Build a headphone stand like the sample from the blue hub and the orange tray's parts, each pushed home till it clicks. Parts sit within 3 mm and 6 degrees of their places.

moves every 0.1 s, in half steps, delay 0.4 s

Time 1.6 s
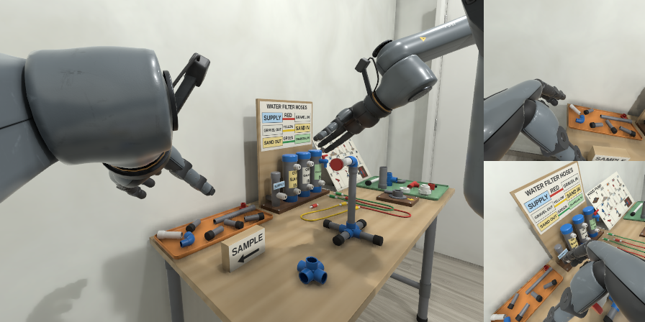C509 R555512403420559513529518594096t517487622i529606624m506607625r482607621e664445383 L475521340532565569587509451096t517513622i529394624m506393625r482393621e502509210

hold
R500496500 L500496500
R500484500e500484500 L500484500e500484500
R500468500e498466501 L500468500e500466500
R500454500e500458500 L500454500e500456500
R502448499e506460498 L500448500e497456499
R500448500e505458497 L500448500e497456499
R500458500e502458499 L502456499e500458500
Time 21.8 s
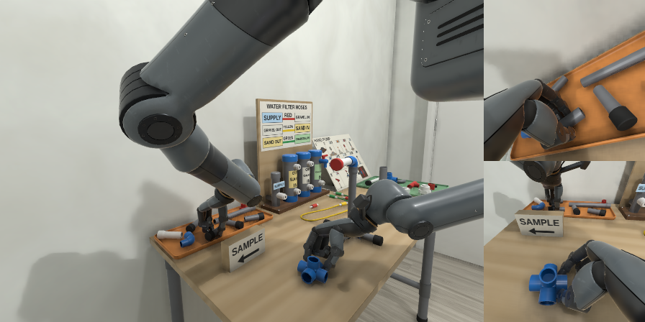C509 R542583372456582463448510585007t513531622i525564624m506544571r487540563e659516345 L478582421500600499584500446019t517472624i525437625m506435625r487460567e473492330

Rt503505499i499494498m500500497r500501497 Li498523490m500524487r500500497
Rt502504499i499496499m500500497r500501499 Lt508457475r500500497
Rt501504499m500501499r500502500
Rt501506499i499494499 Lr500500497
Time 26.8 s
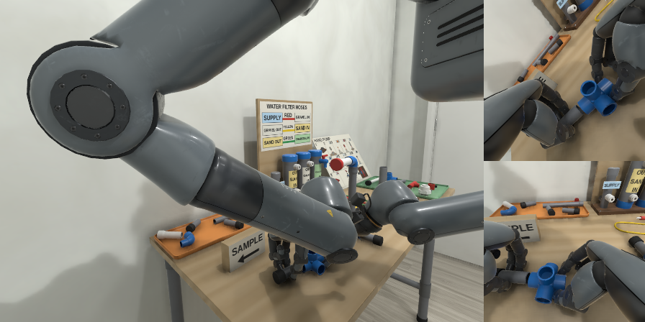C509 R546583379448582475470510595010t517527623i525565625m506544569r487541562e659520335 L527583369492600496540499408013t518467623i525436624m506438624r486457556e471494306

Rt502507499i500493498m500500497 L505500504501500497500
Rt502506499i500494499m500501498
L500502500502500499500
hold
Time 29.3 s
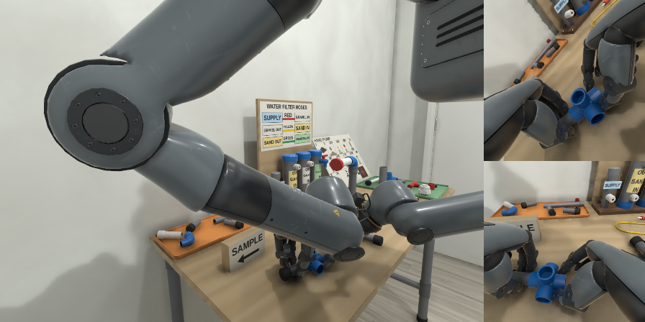C509 R545583379448582474470510595011t518527624i525565625m506544565r487541558e659520334 L529583370496600498540500408013t516467623i525436624m506437624r486457556e472495306

Rt500501500i500499500m500500499r500500499
Rt500499500i500500501 L499500498
Ri500501500
Rt500498500i500502500
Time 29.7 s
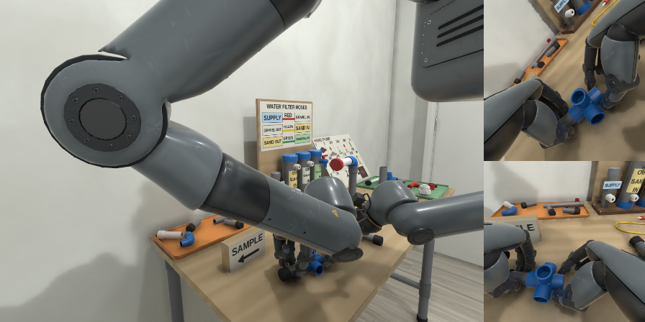C509 R546583379448582474470510595011t518527624i525566625m506544569r487541561e659520334 L529583370496600498540500408013t516467623i525436624m506437624r486457556e472495306

Rt500498500i500503500
R500500500t500495500i500505500
Rt500495500m500500504r500499503
Ri500503500m500500505r500499505
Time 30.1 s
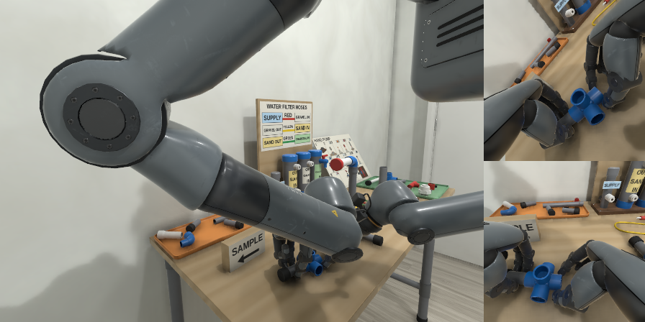C509 R546583379448582475470510595013t518526624i525567625m506544567r487541560e659520335 L529583370495600498540500408013t516467623i525436624m506437624r486457556e472495306

Rt499498500m500500506r500499505
Ri500501500r500500504
L501500502
Rm500500501 L504502502
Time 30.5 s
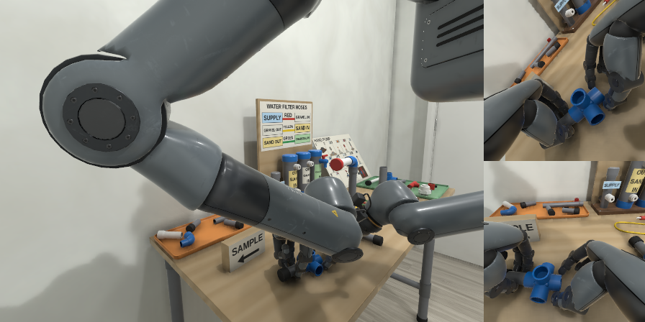C509 R546583379448582475470510595020t518521624i526572625m506544569r487541561e659520335 L529583370495600498540500408013t516467623i525436624m506437624r486457556e472495306

R504494502m500500501 L505500504
R508486504 L504500502
R515474507
R520464511 L501500502500504500500
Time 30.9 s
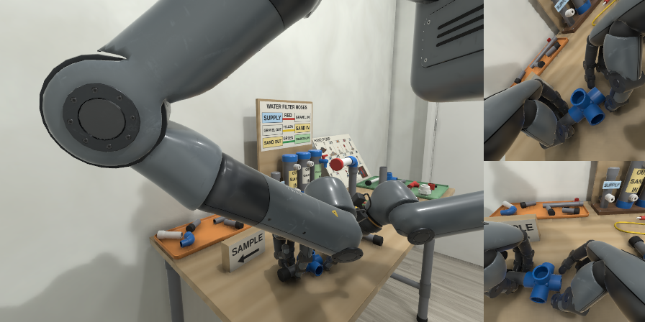C509 R546583379448582475470510595022t517520624i526573625m506544574r487540566e659520335 L529583370495600498540500408013t516467623i525436624m506437624r486457556e472495306

R521458512500498500500 L499500506500514500500
R520456511 L497500509500526500500
R514464510500498500500 L494500516500540500500
R506478505500498500500 L495498521499550498500e471452528
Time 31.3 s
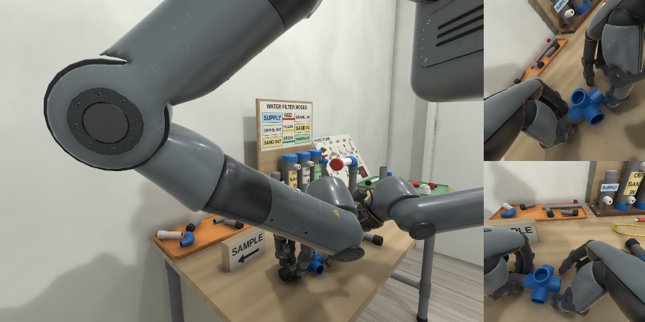C509 R548579381448582475470510595022t517520624i526573625m506544575r487540566e663519336 L529583371495600498540500408013t516467623i525436624m506437624r486457556e472495306

R502488503500498500500 L495498525499558498500e471448532
L498498526502562499500e477452530
L501498526502562499500
L504500524499562498500
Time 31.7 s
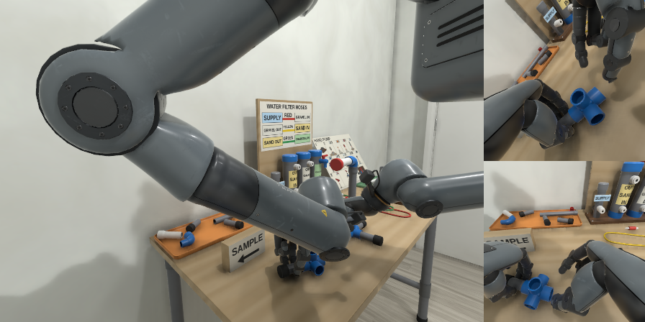C509 R552570383449582474469510594022t517520624i526573625m506544575r487540566e668516339 L529583373494600499517500402013t516467623i525436624m506437624r486457556e468488310

L507498524499564498500
L509498523499564498500
L512500524499564498500
L515500521499562498500
